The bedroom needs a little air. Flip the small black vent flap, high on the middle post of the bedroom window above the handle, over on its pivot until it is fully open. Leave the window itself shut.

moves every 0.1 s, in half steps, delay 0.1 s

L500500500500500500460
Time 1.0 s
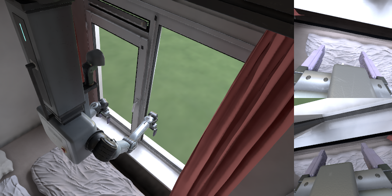C544 R547861518500600500577500436094e500798441 L442861545500600500577500436094e390820474

L504494502507500492460
L510484507517500481460
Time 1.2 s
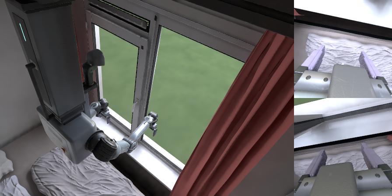C544 R547861518500600500577500436094e500798441 L442860545502600502577500436094e389820473

L513474511524500476500
L517460515526500474500
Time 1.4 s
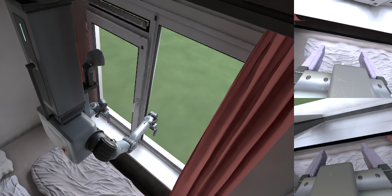C544 R547861518500600500577500436094e500798441 L443858546511599511577498436078e386820470

L521446520528502474464
L523434520528502474500
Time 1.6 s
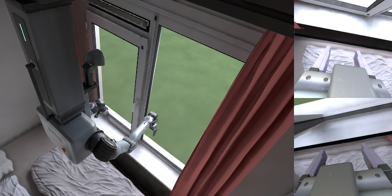C544 R547861518500600500577500436094e500798441 L446852548521595521576497435054e383820467

L527420520528500474500
L530408522528500474500
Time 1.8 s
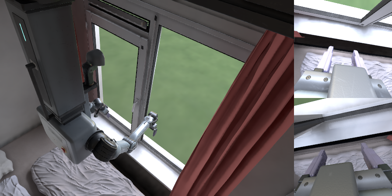C544 R547861518500600500577500436094e500798441 L448845550528592528576497435044e382821466

L532400525526502476500
L532394523528502476500
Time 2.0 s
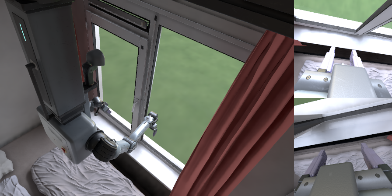C544 R547861518500600500577500436094e500798441 L452832553538583540575496434042e381821466

L534390523528500474500
L531390520528500476500
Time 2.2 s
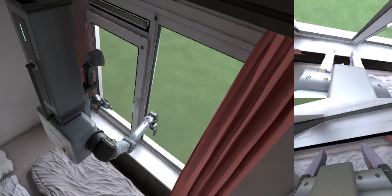C544 R548861518500600500577500436094e500798441 L455823555544577546575497434042e380821468

L533388519528500476500
L533388519528500476500
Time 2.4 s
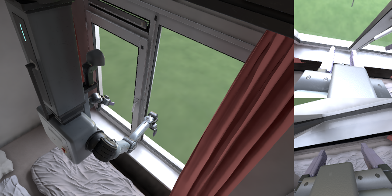C544 R547861518500600500577500436094e500798441 L458810557551567554575497434042e377821472

L531388516524500480500
L529390514517502485500
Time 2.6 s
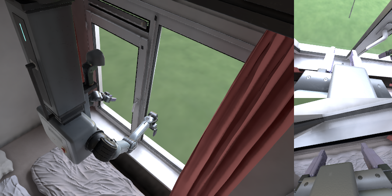C544 R547861518500600500577500436094e500798441 L462798559556557560575497433042e372820482

L531392510513500489500
L529392508513500491500
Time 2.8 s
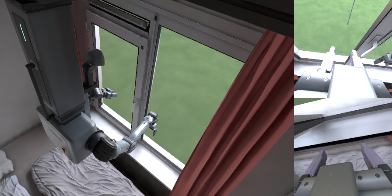C544 R547861518500600500577500436094e500798441 L465786560559550563574497433042e376819487

L525390512513500491500
L530392506511500489500
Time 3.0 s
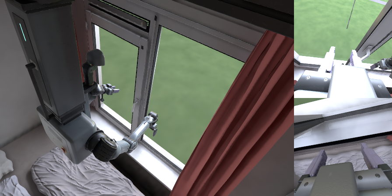C544 R547861519500600500577500436094e500798441 L469771562561544566574498433042e387816495

L530390506511498491500
L528390506513498491500e563458565
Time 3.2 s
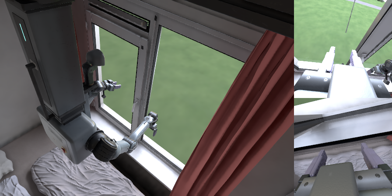C544 R547861518500600500577500436094e500798441 L471762562562540567574498433042e391815498

L526390504513500491500e562452557
L528392502511500491500e558446557
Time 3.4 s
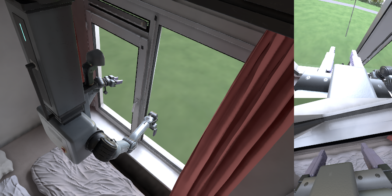C544 R547861519500600500577500436094e500798441 L474750563563535570575499433042e398810506

L528392502511498491500e554440560
L526390500513498491500e550436558
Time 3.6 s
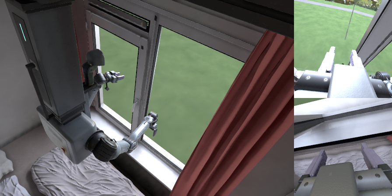C544 R547861518500600500577500436094e500798441 L478735563564529572575499434042e407801516

L526390498513500491500e546430554
L526390498511500491500e542426551
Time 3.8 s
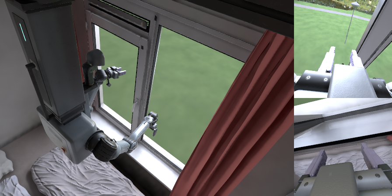C544 R547861518500600500577500436094e500798441 L480725563564524573575499434042e410797519

L526390496511498491500e538422549
L525390494513498491500
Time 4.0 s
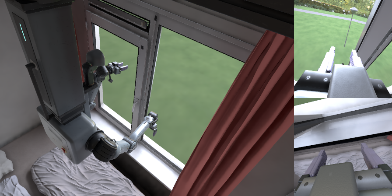C544 R547861518500600500577500436094e500798441 L483713562565519574575499434042e415789524

L525390494513498491500
L525390494511500489500
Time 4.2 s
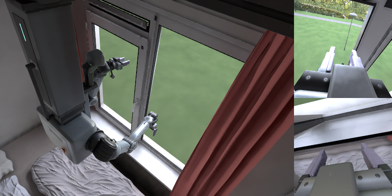C544 R547861518500600500577500436094e500798441 L486701562564514575576500435042e419779529

L525390492511500489500
L527390488513500491500
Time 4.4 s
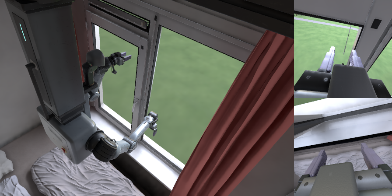C544 R547861518500600500577500436094e500798441 L489689561565508576576499435042e422770533

L525390488513498491500
L523390488511498491500
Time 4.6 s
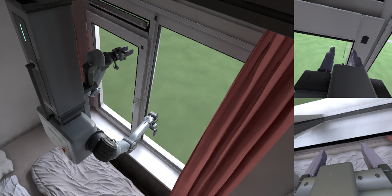C544 R547861518500600500577500436094e500798441 L492677560564502576576500435042e424760536

L523390486511500491500
L525390484513500489500
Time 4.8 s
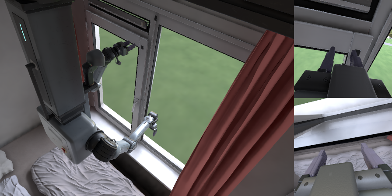C544 R547861518500600500577500436094e500798441 L495661558564496577577500436042e426744538

L523396484513500489500
L519402483513500491500
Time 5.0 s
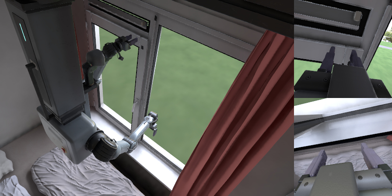C544 R547861518500600500577500436094e500798441 L498650556563490577577500436042e426734539

L517416485513500491500
L513434489511500491500
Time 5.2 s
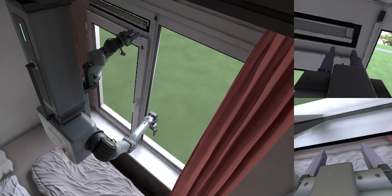C544 R547861518500600500577500436094e500798441 L499642555563485576577500437042e426729538

L509460493509502493500
L502484496
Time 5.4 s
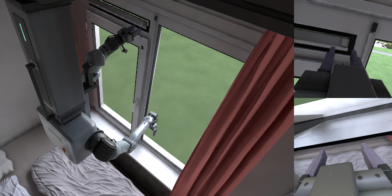C544 R547861518500600500577500436094e500798441 L501635554562480576577500436042e425722538

hold
L500500500
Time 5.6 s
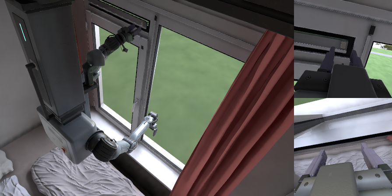C544 R547861518500600500577500436094e500798441 L501634554563479575577500436042e425722538

hold
L505498508494498504500
L517494519487498511500
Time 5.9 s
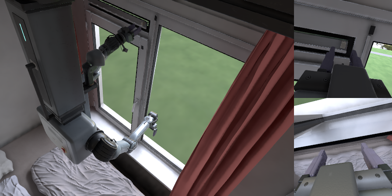C544 R547861518500600500577500436094e500798441 L501634554563479575577500436042e425722538

L526490528483500515500
L531492534481500517500
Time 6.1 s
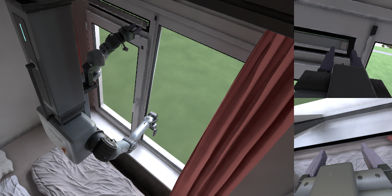C544 R547861518500600500577500436094e500798441 L502634556563485576577500437042e428720536

L529492534481500515500
L526494528483500513460
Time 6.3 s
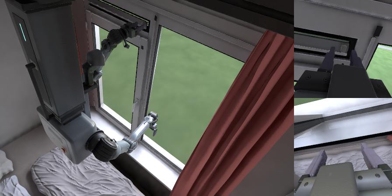C544 R547861518500600500577500436094e500798441 L506633560563495577577500437042e431715531

L519498519489500509460
L509500511496500504460
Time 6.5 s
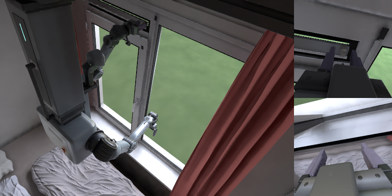C544 R547861518500600500577500436094e500798441 L509632563563503577577500437042e433710528

L504500506
hold
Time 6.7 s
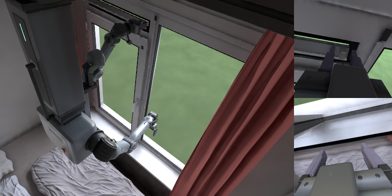C544 R547861518500600500577500436094e500798441 L510632564563506577577500437042e434709526

L500500500500500500472
hold
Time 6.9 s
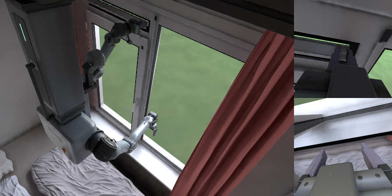C544 R547861518500600500577500436094e500798441 L510632565563506577577500437015e434709526

hold
hold
L498500498509500493500
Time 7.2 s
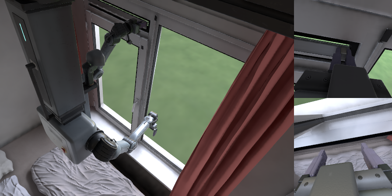C544 R547861518500600500577500436094e500798441 L510632565563506577577500436015e434709526

L496502496515500487500
L494502494521500482500
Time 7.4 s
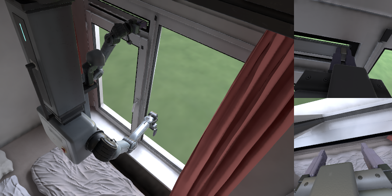C544 R547861518500600500577500436094e500798441 L510632565564503577577500436015e433710528

L493504491526500478500e452538553
L493506491528500476500
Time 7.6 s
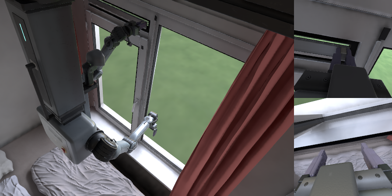C544 R547861518500600500577500436094e500798441 L510633564563492577577500436015e430715532

L493506491528500476500
L495508492528500476500
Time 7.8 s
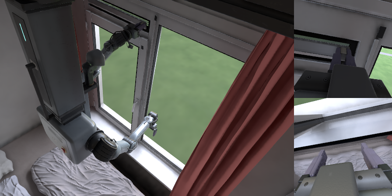C544 R547861518500600500577500436094e500798441 L509634563562475575577500436015e420719541

L495510492528500478500
L495512492528500478500
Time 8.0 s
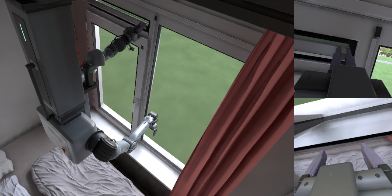C544 R547861518500600500577500436094e500798441 L508634562559464572577500436015e416719543

L497512492528500478500
L499514492526500480500
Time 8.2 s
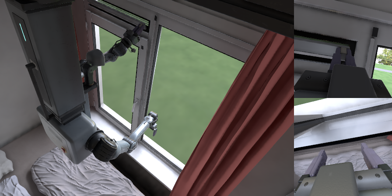C544 R547861519500600500577500436094e500798441 L507635561554447566577500436015e406715547

L498514494526500480500
L498514496521500482500
